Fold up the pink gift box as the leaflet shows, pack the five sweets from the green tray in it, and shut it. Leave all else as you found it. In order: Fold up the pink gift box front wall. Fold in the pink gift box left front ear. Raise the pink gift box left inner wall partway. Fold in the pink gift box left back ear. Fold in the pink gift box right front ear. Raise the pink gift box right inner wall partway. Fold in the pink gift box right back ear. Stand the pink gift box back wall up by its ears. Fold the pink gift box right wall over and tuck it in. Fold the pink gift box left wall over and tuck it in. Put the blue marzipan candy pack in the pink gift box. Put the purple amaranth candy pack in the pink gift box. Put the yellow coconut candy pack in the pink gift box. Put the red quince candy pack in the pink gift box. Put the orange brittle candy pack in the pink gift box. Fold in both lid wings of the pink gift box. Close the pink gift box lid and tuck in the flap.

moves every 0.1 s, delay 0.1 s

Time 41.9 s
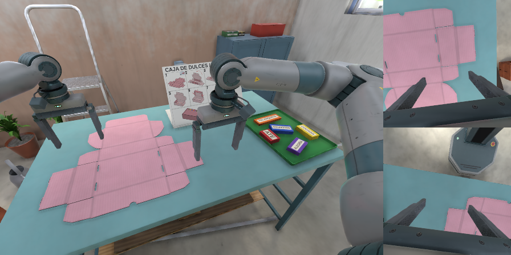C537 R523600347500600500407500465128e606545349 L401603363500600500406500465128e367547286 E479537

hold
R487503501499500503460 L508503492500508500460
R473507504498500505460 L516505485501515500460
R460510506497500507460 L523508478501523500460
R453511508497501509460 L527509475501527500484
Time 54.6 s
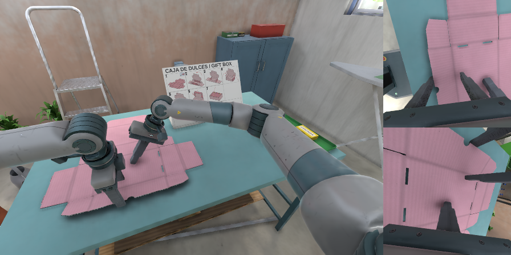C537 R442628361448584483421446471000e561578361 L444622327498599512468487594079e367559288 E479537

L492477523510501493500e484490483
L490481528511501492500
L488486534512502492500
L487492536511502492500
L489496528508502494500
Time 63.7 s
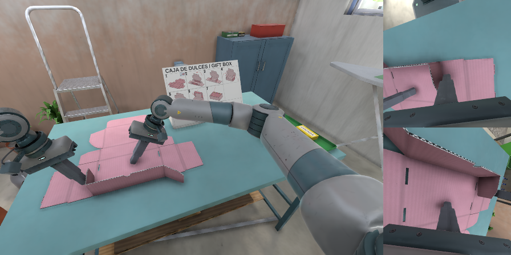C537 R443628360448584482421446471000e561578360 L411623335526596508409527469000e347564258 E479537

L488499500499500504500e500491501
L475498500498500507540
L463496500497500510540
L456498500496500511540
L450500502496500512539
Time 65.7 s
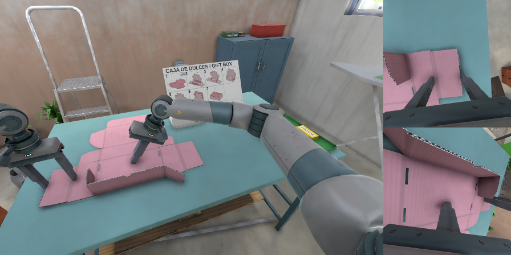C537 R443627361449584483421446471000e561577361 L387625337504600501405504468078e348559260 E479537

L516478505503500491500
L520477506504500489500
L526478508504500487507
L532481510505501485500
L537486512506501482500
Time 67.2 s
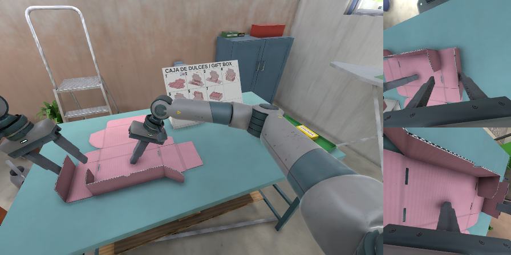C537 R443628360449584483421446471000e561578361 L399613341526596509409527469076e347559258 E479537

L462499487495500514500
L472496491497500509500
hold
hold
hold
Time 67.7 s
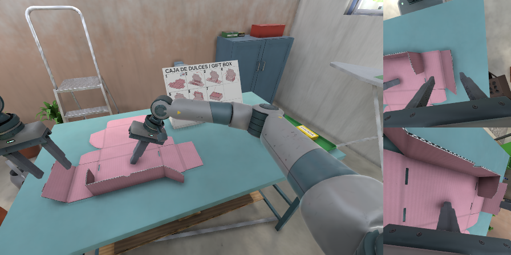C537 R443628360449584483421446471000e561578361 L389612337513599504406514468076e346556257 E479537

hold
L498501512
L496501524499500501500
L495501536499500502500
L495501542499500503500
Re498506499 L496503548499500504500e525494542
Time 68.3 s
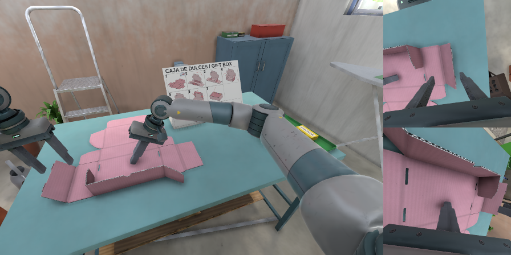C537 R443628360449584483421446471000e561578360 L387612346512599503406512468076e351556266 E479537

L500508551499500504500
L513521544499500505500
L526533533500500505500
L527541519
L520540510
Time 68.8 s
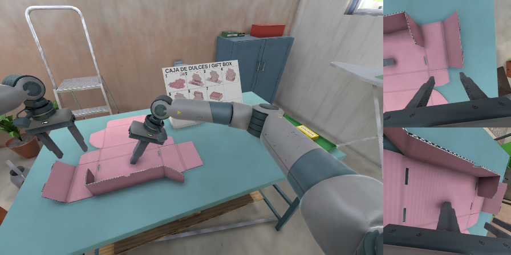C537 R443628360449584483421446471000e561578360 L392619363506600501405506468076e363558283 E479537

L510530504
L506519502
L505509502
L506504502
L508503503500500500500
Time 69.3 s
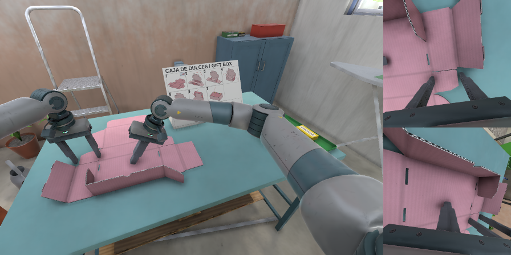C537 R443628361449584483421446471000e561578361 L396629365505600502405505468077e364562285 E479537

L510503503
L508500502
L505497501e502496503
L505492501e501494502
L505488501e501492502
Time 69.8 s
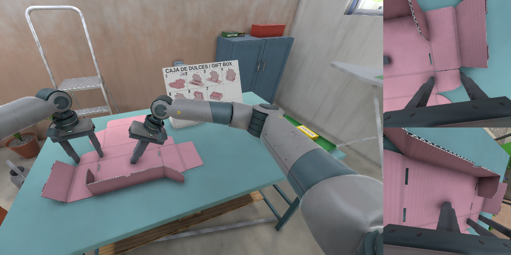C537 R443628360449584483421446471000e561578360 L398629366504600501405504468078e366561286 E479537

L507483502501500497500e500491501
L510479503502500495500
L515475505502500493500
L521474506503500491500
L529475509503500490500
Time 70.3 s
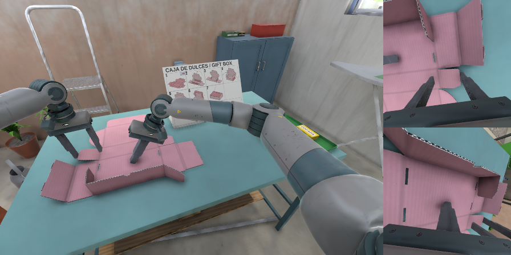C537 R443627361449584483421446471000e561577361 L400619367508600503406508467078e366556286 E479537

L536481511504500489500
L543489514504501488500
L547499515504501487500
L547513515504501486500
L542522514504500487500
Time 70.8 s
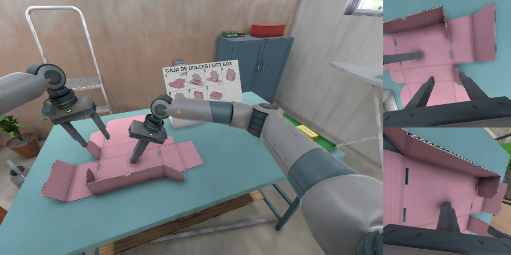C537 R442627361449584483421446471000e561577361 L414611372520598507407521468076e369557290 E479537

L533518511e507516506
L527523509e510514509
L520526507500500502500e513509511
L512527504498500506500e515506513
L506519502498500506500
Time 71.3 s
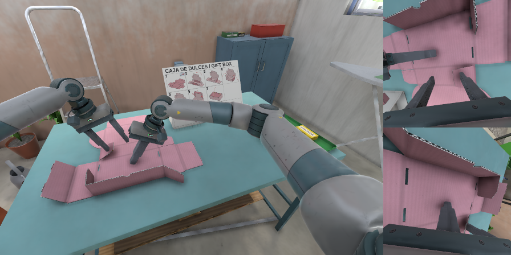C537 R442628360448584483421446471000e561578360 L427621376527596509409528469076e374563294 E479537

L502509501
L495490498500500499500
L487474496501500496500
L476465492
L468468489501500499500
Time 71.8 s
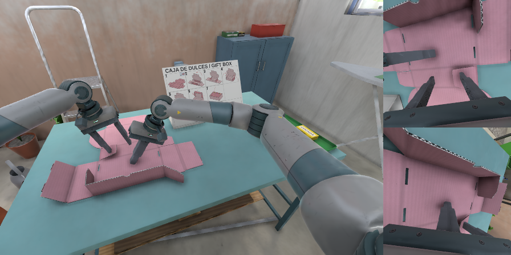C537 R443628360448584483421446471000e561578360 L425619375525597508409526469076e372561292 E479537

L464476487499500505500
L463484487497500510500
L474492491496500509500
hold
L496500499
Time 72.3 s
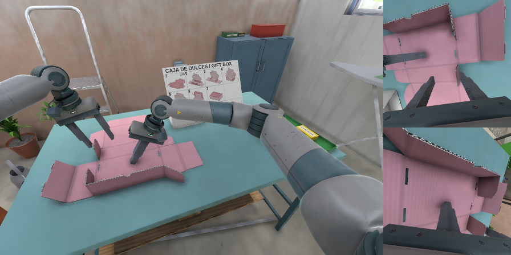C537 R443628360449584483421446471000e561578360 L412610371517598506407518468076e369555289 E479537

hold
hold
hold
R506503497500500496500 L507493492501500497474e494495494
R511490497501500494500 L514487484502500495460
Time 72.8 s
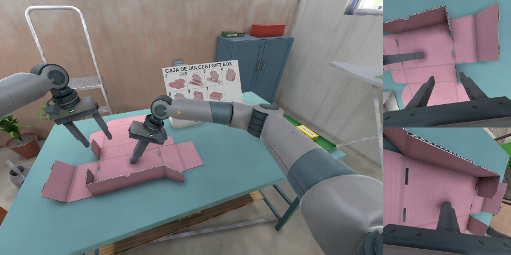C537 R443628360449584483421446471000e561577360 L411610371517598505407517468074e368555289 E479537

R518475497502500493500 L523488477503500493460
R523461497502501493500 L532497472503500493464
R533455495503501491500 L540509468502500494500
R545460490504501489500 L544520467501500495500
R558469484504500487500 L541531470501500495500
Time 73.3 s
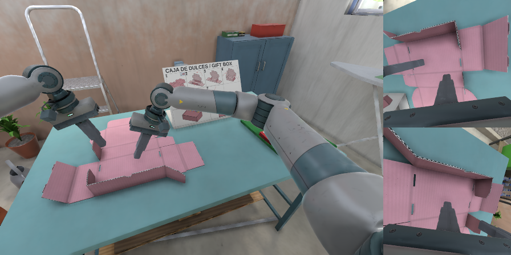C537 R452615359458590486415455471000e566565361 L423608360525596509409526469000e363557282 E479537

R567478480504500486500 L533538476
R571483477504499485500e538471494 L520544484e497526494
R568487472504499485500e533472494 L510545492e499522497
R549493459505499484500e509473497 L504538496500501499500
R525501446505500484500e480477502 L501529498
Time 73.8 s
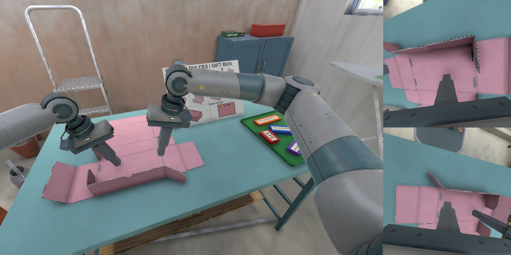C537 R480606350476597493408475468000e580552359 L434625352528595510410530469000e361567280 E479537

R505514443504500485500 L500521499
R497525452503500488500 L499517499
R499538472
R507544494
R520537518 L499516499
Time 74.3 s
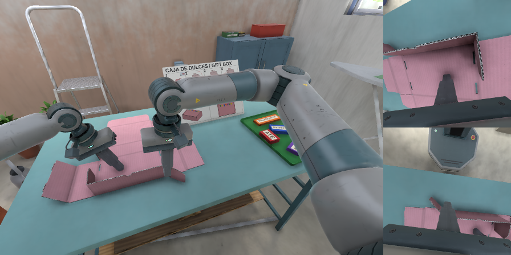C537 R483613332493600498406493468000e567552362 L434628353530595511410532470000e361569280 E479537

R530526535
R525513544499500503500
R512506545498500506500e538506493
R495503543497500509500
R482501540497500511500
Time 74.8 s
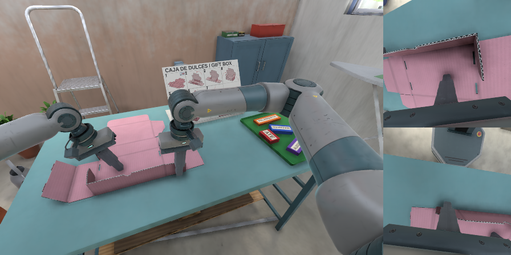C537 R491622346489599496406488468000e583558359 L434628353530595511410532470000e361569280 E479537

R471501533497500511500
R462500524497500511500
R457501511497500510500
R456501501498500508500
R460501489499500505500
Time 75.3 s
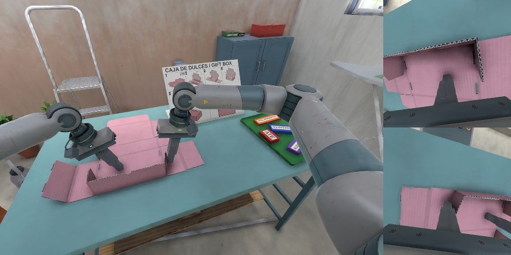C537 R477622357474596490409472469000e578563360 L434628353530595510410532470000e361569280 E479537

R465501481
R473500475
R481501473
R489501476
R494501480
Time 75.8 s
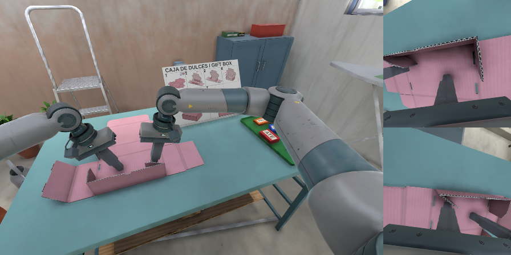C537 R465622348471595490410470469000e568564362 L434628353530595510410532470000e361569280 E479537

R498501487
R500501495
R503502511e505498499
R508502526e511496499
R518502534
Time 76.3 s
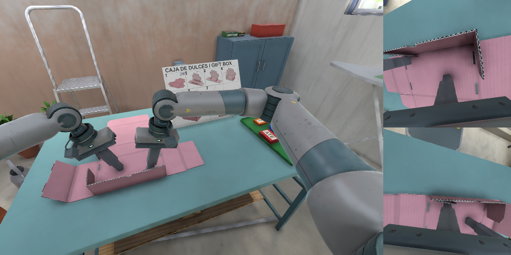C537 R464623346471595490410469469000e568564362 L434629353530595510410532470000e361569280 E479537

R527502533
R535500525501500498500
R538500516501501496500
R528501508
R515502503501500498500
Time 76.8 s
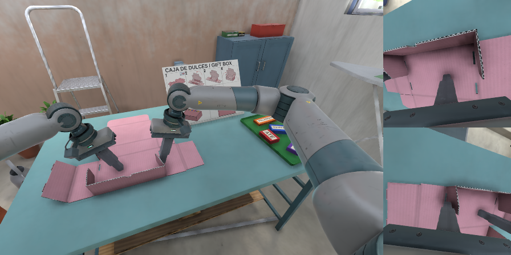C537 R477622357473596491409472469000e580562360 L434628353530595510410532470000e361569280 E479537

hold
hold
hold
hold
hold
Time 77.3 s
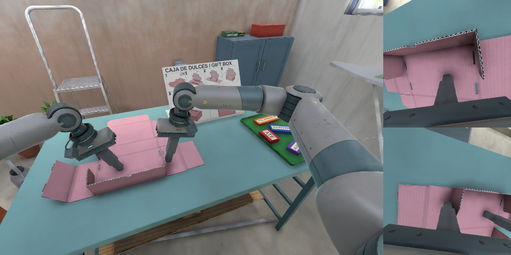C537 R479622358474596491409473468000e581562360 L434628353530595510410532470000e361569280 E479537

R499501501
R499502502
hold
R499502501
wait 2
R506498490501500498500
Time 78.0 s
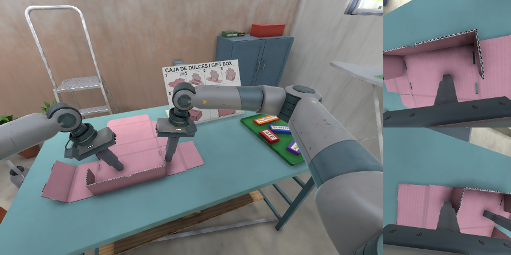C537 R479622358474596491409473468000e581562360 L434628353530595510410532470000e361569280 E479537

R514495480501500495500
R520491470502500493500
R522491464502501492500
R516491455
R507494449501500496500e491489503
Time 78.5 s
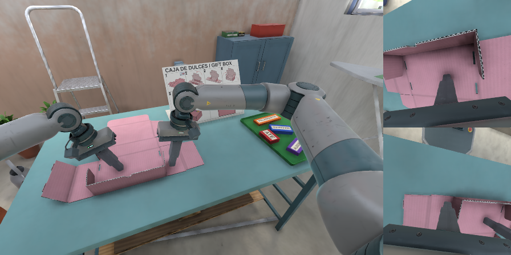C537 R485619348481598494407480468000e582558360 L434628353530595510410532470000e361569280 E479537

R486496458e474491506
R468498474
R465501498
R475501514
R488501519
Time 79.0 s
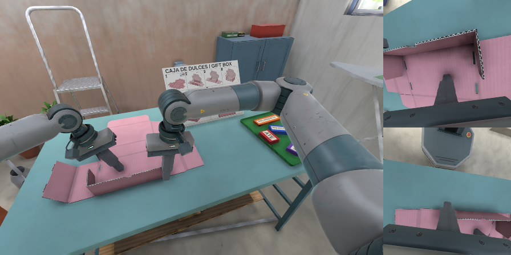C537 R478618336484599495407483468000e570556362 L434628353530595510410532470000e361569280 E479537

R498501513
R517501504
R536502501
R543503516
R538505538500500499500
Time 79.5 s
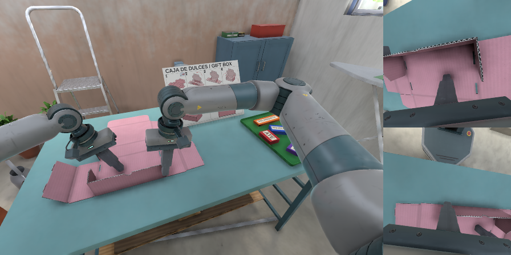C537 R483618340484599495407483468000e579557360 L434628353530595510410532470000e361569280 E479537

R523507558500500498500e524500494
R513509567501500496540
R517510568502500494540
R525512562503500492540
R527520547503500492536
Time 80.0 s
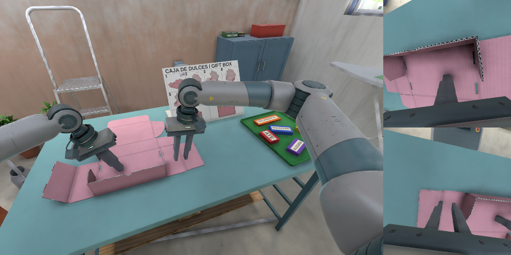C537 R493621365488599495406487468052e586558359 L434629353530595510410532470000e361569280 E479537

R522526531503500494500
R511524516503500496500
R503517506
R496509500
R493504498
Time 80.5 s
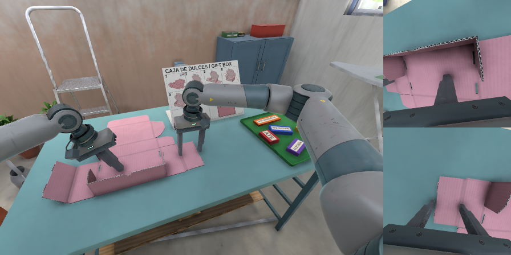C537 R500629375495600498406495467076e586561358 L434629353530595510410532470000e361569280 E479537

R490504497
R489503496
R490500497
R493497497
R493493497499500502500
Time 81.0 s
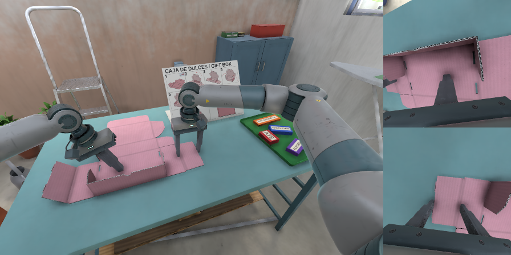C537 R498629375497600499405497468079e583560359 L434629353529595510410531470000e361569280 E479537

R493489497
R490485497498500504500
R488481496498500506500
R483478494497500509500
R479477493496500511507
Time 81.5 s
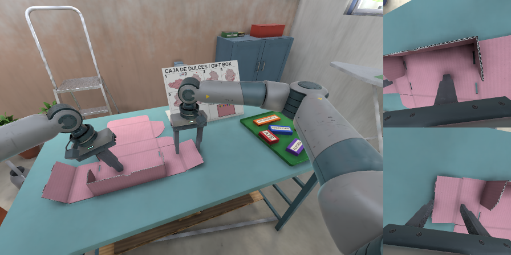C537 R497623374495600498405494468079e583558359 L434629353529595510410531470000e361569280 E479537

R473478491495500513500e505497499
R468481489495499515500e503501500
R462486487494499519500e504506499
R458493485493499522500
R459502486492499523500
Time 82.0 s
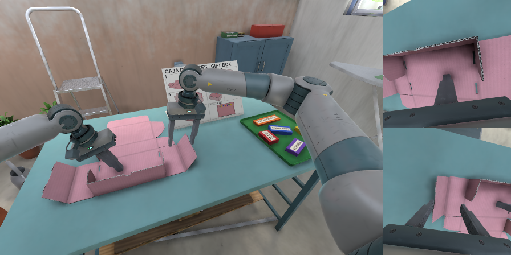C537 R488611372480598493407479469078e584555359 L433629353529595511410531470000e361569280 E479537

R463512487492499522500
R474518491494500517500
R488519496497500510500
R504507502500500501500
R519498506504500491500
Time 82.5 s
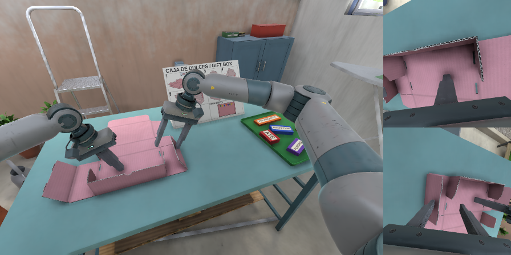C537 R477613367460590486414457471076e586562358 L434628353530595510410532470000e361569280 E479537

R529502510506500484500
R535506512507500480500
R539505513506500482500
R538499513505500485500
R528497510503500491500
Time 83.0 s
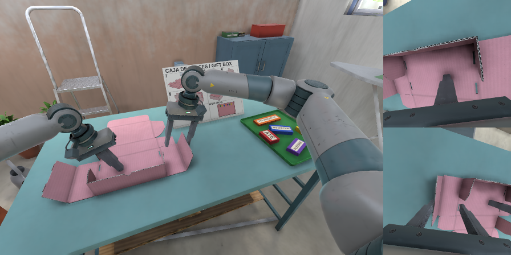C537 R491614372481598494407480468076e587556358 L434628353530595510410532470000e361569280 E479537

R514498505
hold
hold
hold
R494501511500500499500
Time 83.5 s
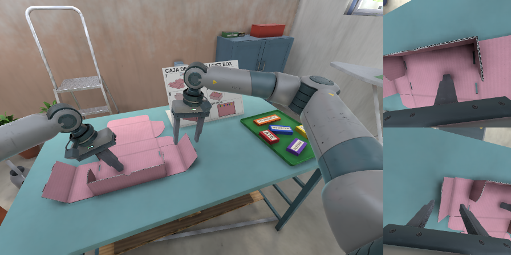C537 R496612374487599496406486468076e587554358 L434628353530595510410531470000e361569280 E479537

R487501522500500498500
R481501532e469495508
R477501536501500497500
R473503540502500497500
R467508540502500496500
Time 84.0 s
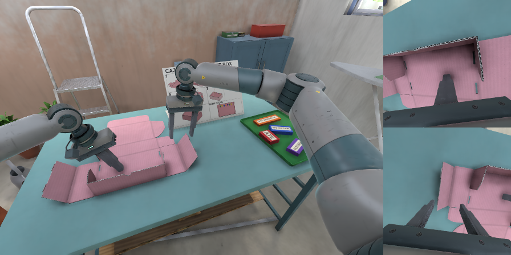C537 R488613386490599496406489468076e575553361 L434629353530595510410531470000e361569280 E479537

R461521527502500496500
R458534510502500496500
R466542499502500497500
R477541496
R489531497
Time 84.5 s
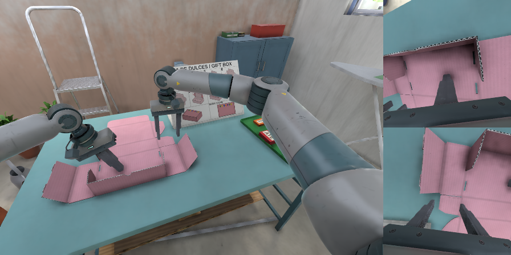C537 R474625392495600497405495468076e556558363 L434629353530595510410532470000e361569280 E479537

R494519498
R495509498501500500500
R493504498
R491504497
R490503497
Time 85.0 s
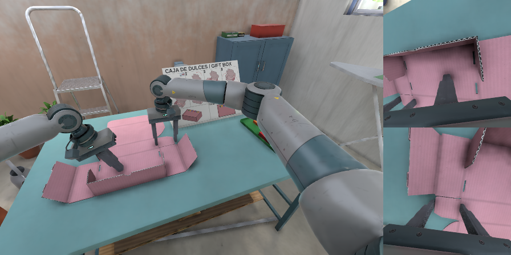C537 R472629391497600499405496468078e553560363 L434629353530595511410531470000e361569280 E479537

R491500497
R492497497
R492492497
R493488496
R491483496499500504500
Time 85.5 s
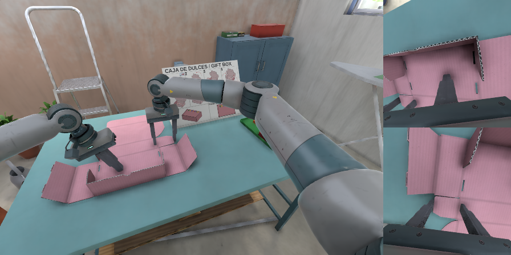C537 R471627391497600499405497468079e552559362 L434629353529595510410531469000e361569280 E479537

R488479495498500506500
R483476493497500508500
R477475491497500510500
R469477488496500511500
R462481486496499511507
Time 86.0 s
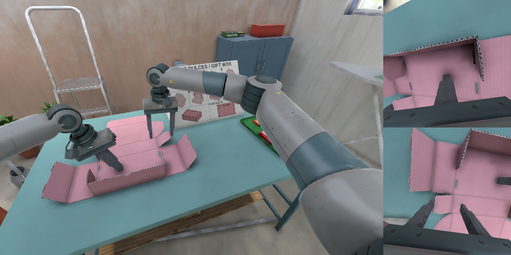C537 R466616390490599497406490469079e552555363 L433629353529595510410531470000e361569280 E479537

R456490484495499513500
R452501483495500514500
R453514483495500515500
R459521486496500512500 L500516499
R467518488497500509500
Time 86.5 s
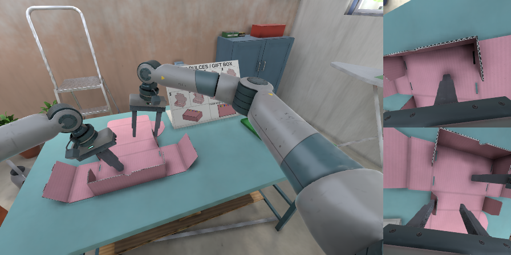C537 R449614383475596491409473469076e546558362 L434628353530595510410532470000e361569280 E479537

R473523490499500504500
R481527494501500499500
R487526496502500494500
R493520498502500494500
R498510499
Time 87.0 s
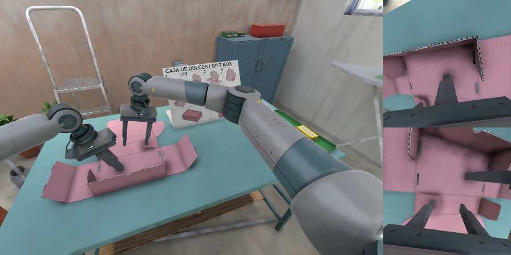C537 R441624381477597492408475469076e537563361 L434629353530595511410531470000e361569280 E479537

R505491502500500501500
R513475505499500504500e518487504
R523466509e527481505
R531470512499500501500
R531492514497499492500
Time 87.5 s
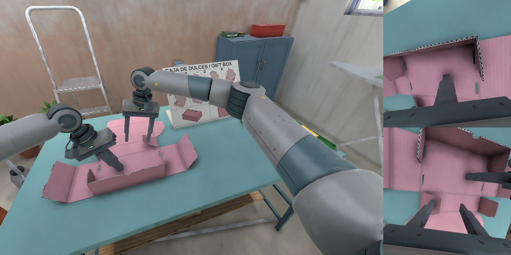C537 R447614383474596492409473469076e544557362 L434628353530595510410531470000e361569280 E479537

R527515516495498483500
R523531516494498476500
R522535515494498474474
R522526513496499481500
R520517509498499490460
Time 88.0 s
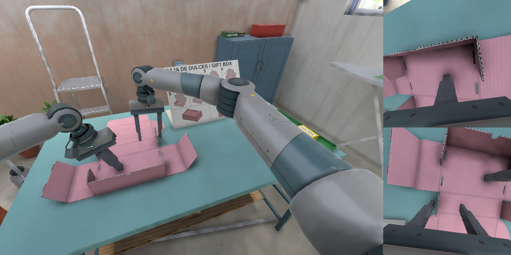C537 R458623389502599483405497468050e530557359 L434628353530595510410531470000e361569280 E479537

R515508506500500496460
R509505503501500499465
hold
R499503500500500500500
hold
